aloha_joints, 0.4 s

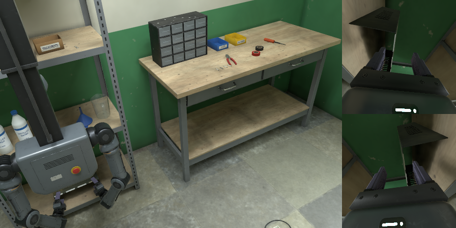R joints -12 7 -44 50 45 44 -57, 349 -124 222, 97 24 -2, -2 0 -100, 72. L joints -10 7 -47 46 52 44 -52, 344 125 222, 97 -23 -1, 1 -1 100, 72. Torso joints 15. Base. Camera -1199 -103 1781, 75 -34 -57, -45 -89 -7
[-0.177, 0.114, -0.826, 0.798, 0.900, 0.773, -0.914, 0.76, -0.201, 0.128, -0.775, 0.868, 0.793, 0.764, -0.997, 0.76, 0.015, 0.000, 0.000, 0.000]

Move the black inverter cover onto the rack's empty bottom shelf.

[-0.340, 0.236, -0.922, 1.070, 0.996, 0.701, -0.964, 1.00, -0.368, 0.241, -0.848, 1.117, 0.877, 0.726, -1.033, 1.00, 0.015, 0.000, 0.000, 0.000]
